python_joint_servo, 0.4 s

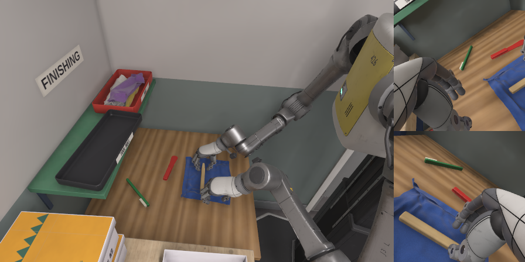R joints 14 17 -57 87 -10 -49 55, 527 -18 47, 4 9 -100, 96 29 7, 27, tips 15 29 134, 25 72 135, 6 73 135, -11 73 131. L joints -7 31 -47 125 -20 -74 69, 418 184 163, 8 -8 -99, -98 -19 -7, 39, tips 14 -23 135, 25 -78 136, 7 -78 135, -12 -79 131. Torso joints 938. Base. Camera 363 647 885, 22 -71 -66, -94 -33 4
right.servo_j([0.240, 0.291, -0.998, 1.512, -0.170, -0.851, 0.967])
right.gripper.move(0.027)
right.move_thumb(0.015, 0.029, 0.134)
right.move_index(0.025, 0.072, 0.135)
right.move_middle(0.006, 0.073, 0.135)
right.move_ring(-0.011, 0.073, 0.131)
left.servo_j([-0.126, 0.543, -0.826, 2.173, -0.350, -1.287, 1.199])
left.gripper.move(0.039)
left.move_thumb(0.014, -0.023, 0.135)
left.move_index(0.025, -0.078, 0.136)
left.move_middle(0.007, -0.078, 0.135)
left.move_ring(-0.012, -0.079, 0.131)
torso.move(0.938)
base.move(0.000, 0.000, 0.000)

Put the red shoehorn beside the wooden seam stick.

right.servo_j([0.320, 0.216, -0.966, 1.409, -0.150, -0.872, 0.974])
right.gripper.move(0.033)
right.move_thumb(0.015, 0.026, 0.134)
right.move_index(0.025, 0.075, 0.135)
right.move_middle(0.006, 0.075, 0.135)
right.move_ring(-0.011, 0.076, 0.131)
